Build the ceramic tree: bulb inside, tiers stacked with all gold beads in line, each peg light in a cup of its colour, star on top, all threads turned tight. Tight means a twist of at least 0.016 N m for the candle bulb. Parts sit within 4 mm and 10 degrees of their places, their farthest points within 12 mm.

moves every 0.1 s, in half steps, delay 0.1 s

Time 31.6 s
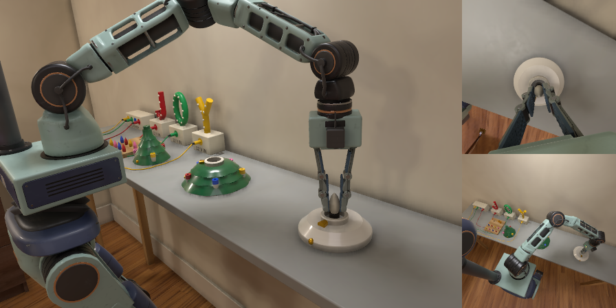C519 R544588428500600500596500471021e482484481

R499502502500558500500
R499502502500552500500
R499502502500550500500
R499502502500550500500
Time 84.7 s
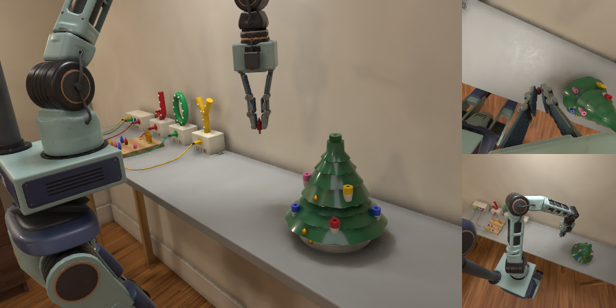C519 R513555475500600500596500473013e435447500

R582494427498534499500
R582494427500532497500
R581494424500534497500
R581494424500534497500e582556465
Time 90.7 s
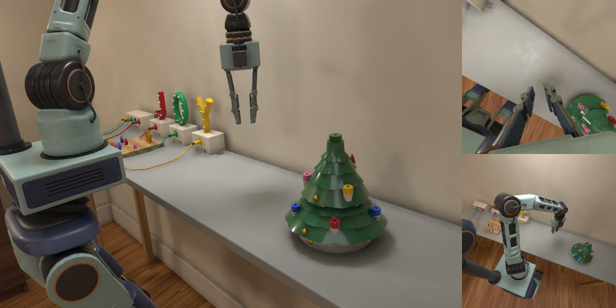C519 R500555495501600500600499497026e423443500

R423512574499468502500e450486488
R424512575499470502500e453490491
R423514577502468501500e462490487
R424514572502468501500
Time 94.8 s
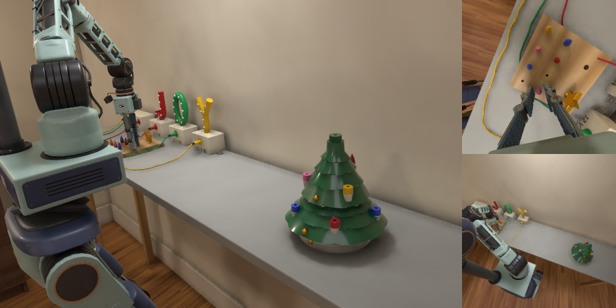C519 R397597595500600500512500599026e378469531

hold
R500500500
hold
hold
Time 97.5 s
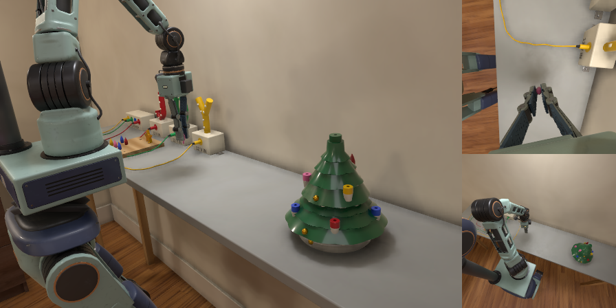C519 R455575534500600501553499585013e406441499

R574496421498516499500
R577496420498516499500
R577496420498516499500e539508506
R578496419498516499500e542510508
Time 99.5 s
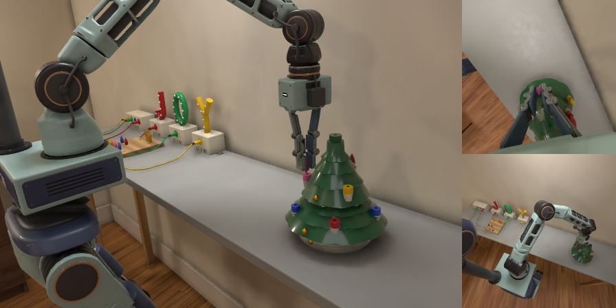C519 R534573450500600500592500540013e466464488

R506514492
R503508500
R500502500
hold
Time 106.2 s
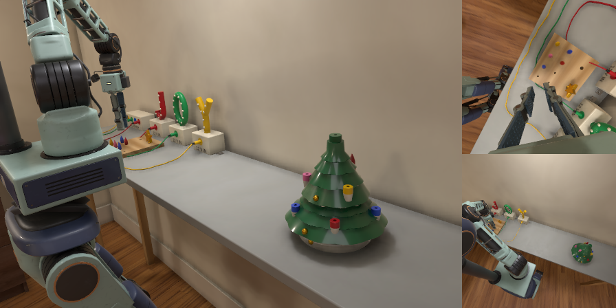C519 R389576590500600499508501600026e378456517

R438520561502486501500
R451522548502490501500
R471522530503494500500
R486520514503496500500
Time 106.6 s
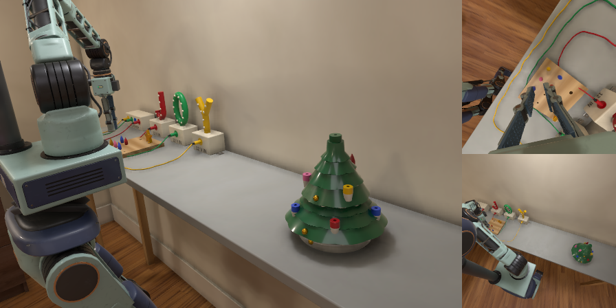C519 R376581602500600499498501600026e373466526

R496510505502498501500
hold
R502500501
hold
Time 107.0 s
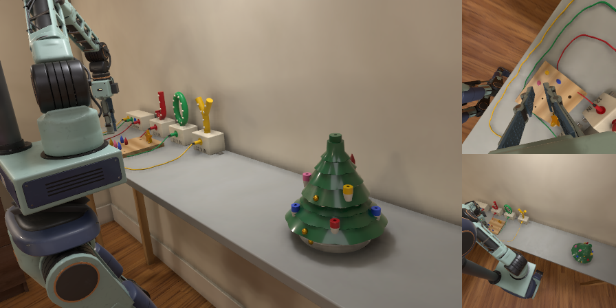C519 R375583604500600500497500600026e373468528

hold
R500518500
R502536501
R502554501
R502558501
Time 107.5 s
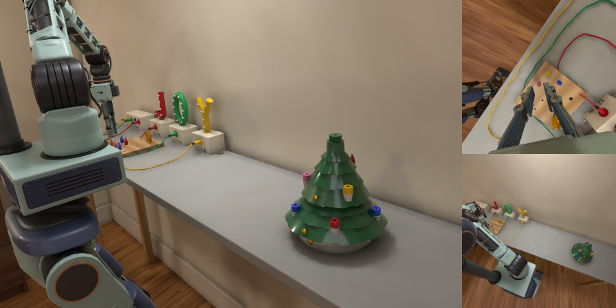C519 R375587604500600500497500600026e372470529

R500548500
R500530500
R500512500
hold
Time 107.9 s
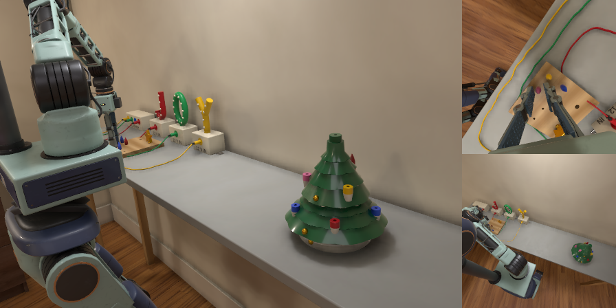C519 R376597604500600500497500600026e372475533

hold
R500500500500500500483
hold
hold
hold
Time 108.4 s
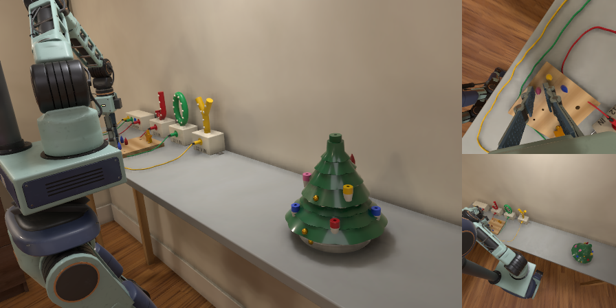C519 R376597604500600500497500600020e372475533

hold
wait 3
R500498500
R500484500
R501464498
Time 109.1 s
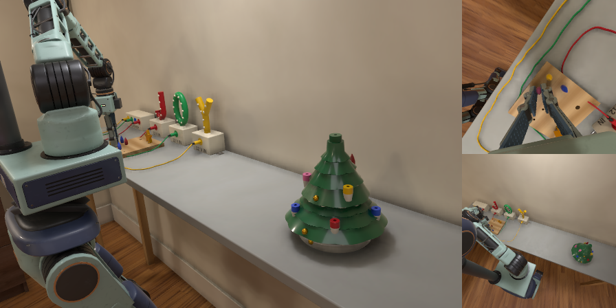C519 R376597604500600500497500600012e372475533

R509434492
R518412484
R535412466500502500500
R552424452498504499500e518438448
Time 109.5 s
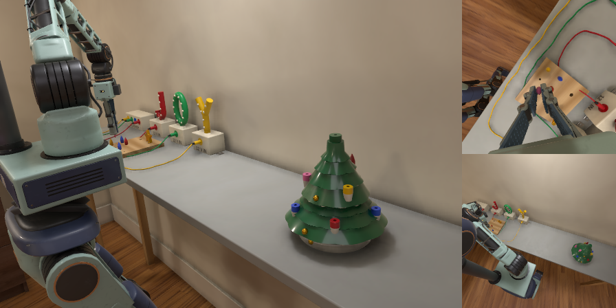C519 R378581601500600501497499600012e374467527

R566442440497506500500e524442450
R572462432497506500500e532448451
R578478429498506499500e535454453
R581486424498504499500e535460456
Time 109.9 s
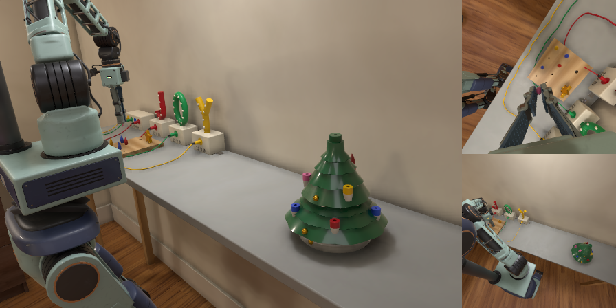C519 R393570588500600501502499600012e380454516

R579492427498504499500
R579494427498506499500
R578494424497506500500
R580492423498506499500
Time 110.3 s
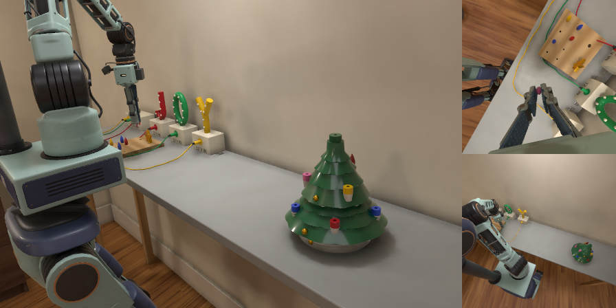C519 R411568571500600501505499600012e388445506

R577494423498506499500
R577494423498504499500
R575494422500504500500
R575492422498506499500
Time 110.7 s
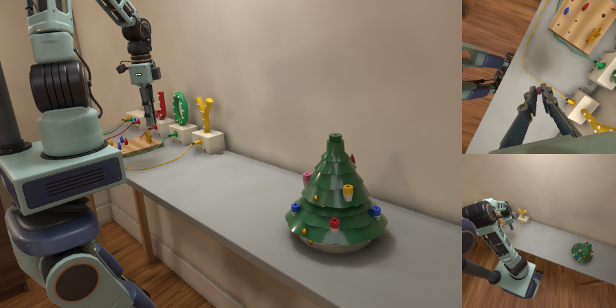C519 R428567554500600501509499600012e396439496

R575492422498506499500
R575494422498504499500
R575494422497504500500
R577494420498506499500
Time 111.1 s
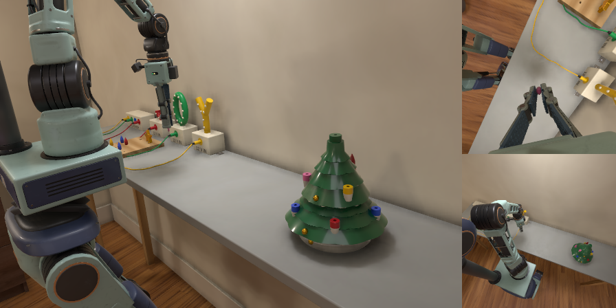C519 R444565537500600501513499599012e403436486

R574494421498506499500
R573494418498506499500
R572494419498506499500e513498490
R572494419498506499500
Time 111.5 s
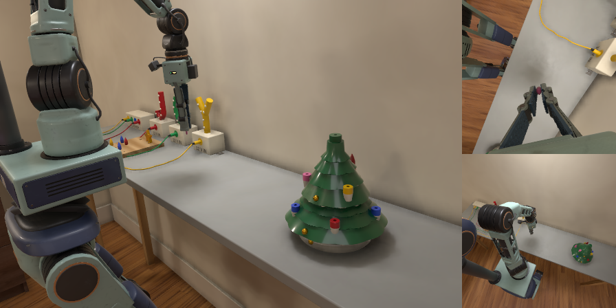C519 R461564519500600501517499598012e408434480

R571492421498504499500
R572492419498504499500
R573494418498506499500
R571494418498506499500
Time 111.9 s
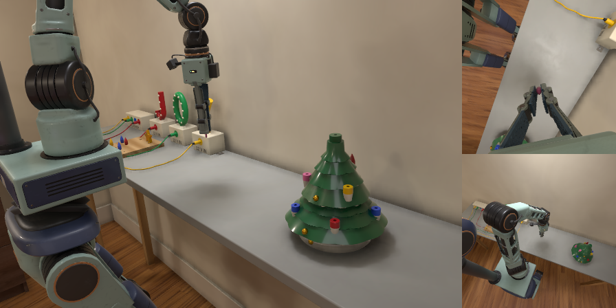C519 R476562501500600501521499598012e412435479

R571494418498506499500
R570494415498504499500
R570494415498504499500
R569494414498506499500
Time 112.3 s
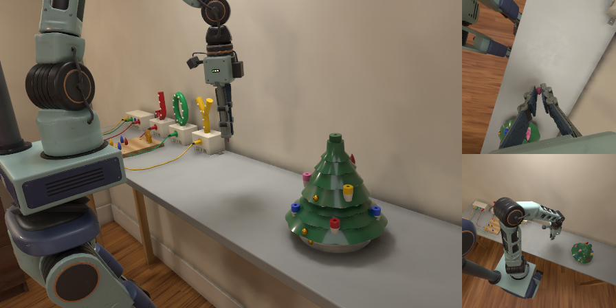C519 R492561483500600501525499597012e421437483

R568494416498506499500e557522518
R568492416498504499500
R569492414498504499500
R567494413498506499500
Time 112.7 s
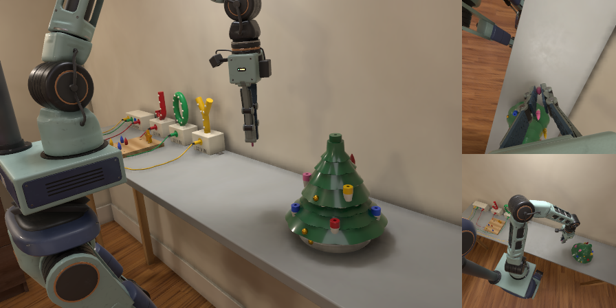C519 R507559464500600501528499596012e434442486

R566496414498506499500
R565496416498506499500
R560500422
R552504429500504497500
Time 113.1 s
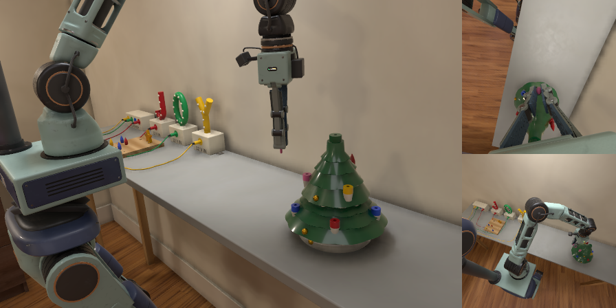C519 R521558446499600500533500595012e450449483

R542508441500504497500
R529512457
R520516475498502499500e527522496
R510516488
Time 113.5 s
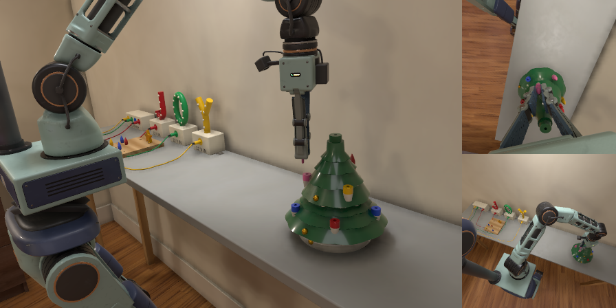C519 R530560434500600501534499594012e460455477

R504512495
hold
hold
hold
hold
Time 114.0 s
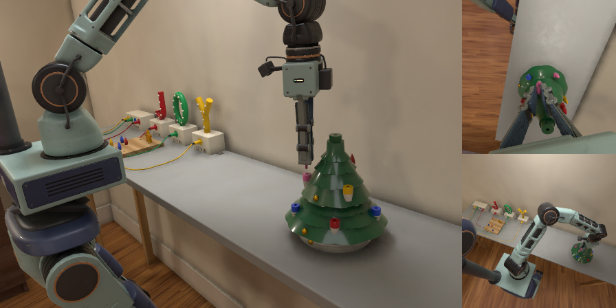C519 R531562433500600500535500594012e463458477

hold
R499504502
R499508502
R502512501
R500512500
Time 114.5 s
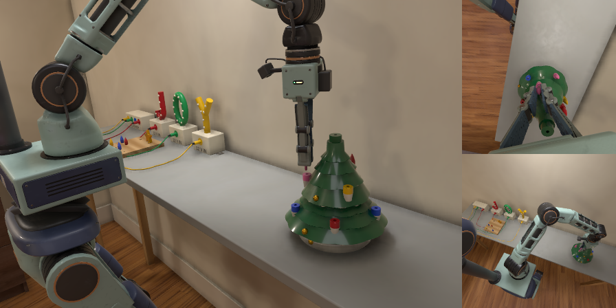C519 R531563433500600500535500594012e463458477

R500510500
R500510500
R500510500
R500514500
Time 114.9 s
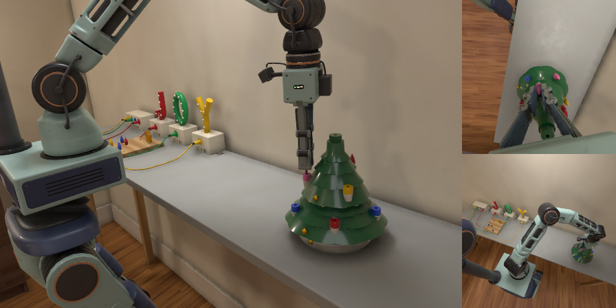C519 R531565433500600500535500594012e464459477

R500500500
hold
hold
hold
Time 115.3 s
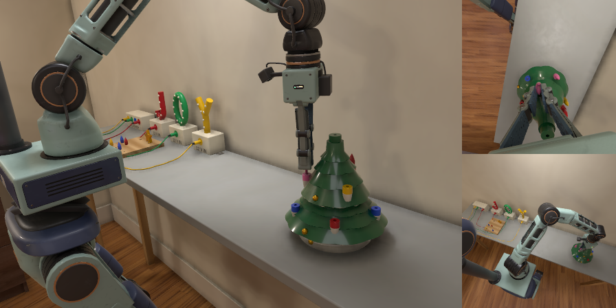C519 R531565434500600500535500594012e464458477

hold
hold
R498492499
R500486500
R501484498
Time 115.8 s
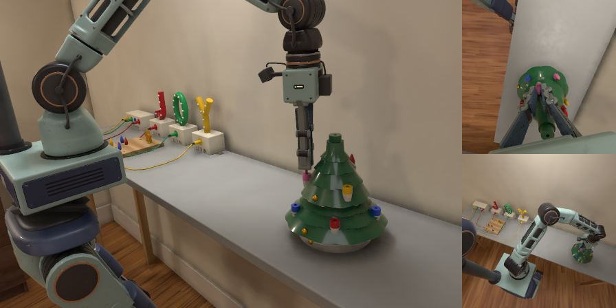C519 R531565433500600500535500594012e463458477

R503488500
hold
hold
hold
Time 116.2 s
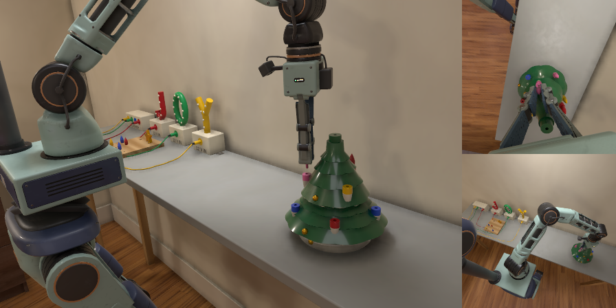C519 R531562433500600500535500594012e463458477

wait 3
R499504502
R499508502
R499510502
R500512500
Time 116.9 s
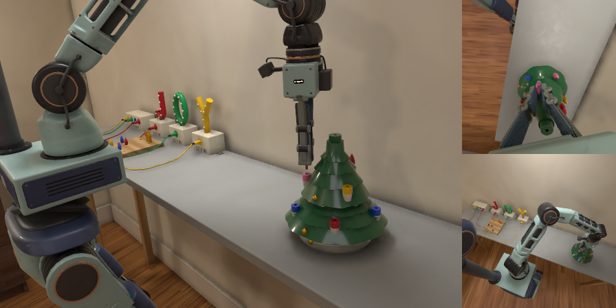C519 R531563434500600500535500594012e463458477

R500512500
R500510500
R500510500
R500512500
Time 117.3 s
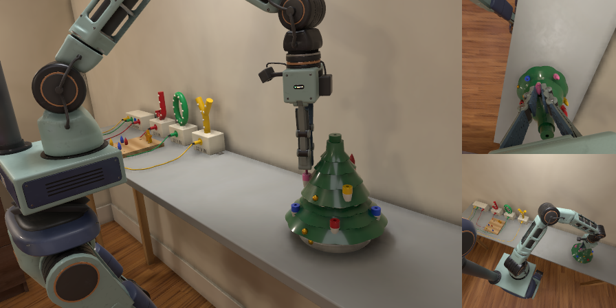C519 R531566434500600500535500594012e464458477

R500512500
R500508500
hold
hold
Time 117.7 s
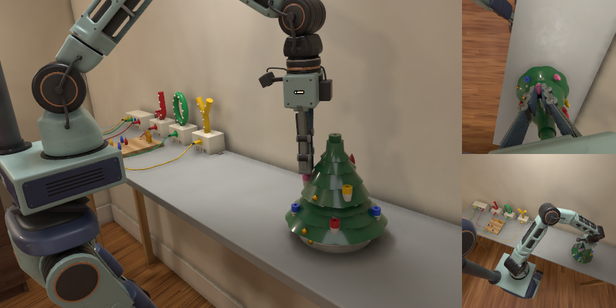C519 R531568434500600500535500594012e465459477

hold
R500500500500500500511
hold
hold
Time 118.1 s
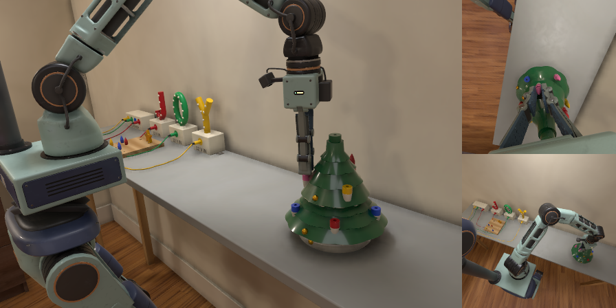C519 R531568434500600500535500594018e465459477

hold
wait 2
R500482500
R499462502500500500503
R495432506
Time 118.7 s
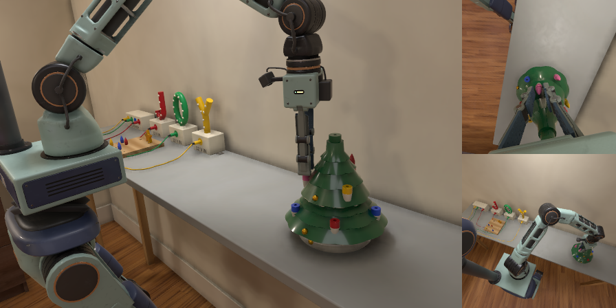C519 R531566434500600500535500594024e464459477

R490410512500498500500
R477404528
R464416548502496501500e437458518
R449444567500496503500
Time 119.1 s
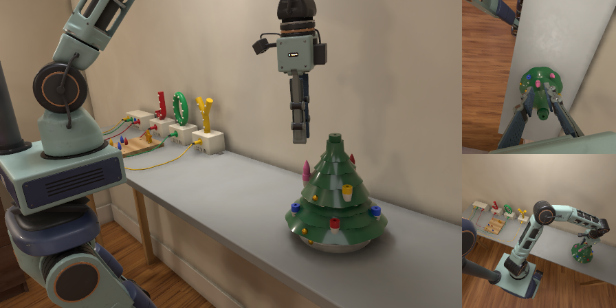C519 R528549437501600500534500594027e455451478

R442470579499496502500
R437494585500494500500
R433510587502494501500
R434520586500494503500
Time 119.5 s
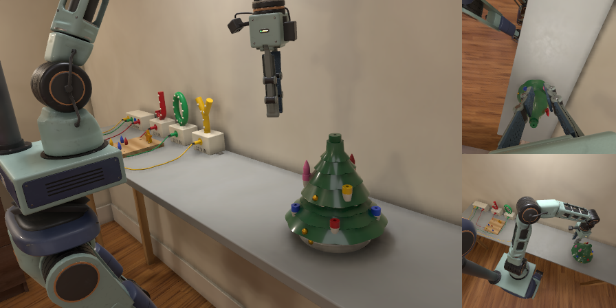C519 R516541453501600500530500595027e437442481

R435524584500494503500
R434524586502494501500
R434522583502494501500
R432522581502494501500
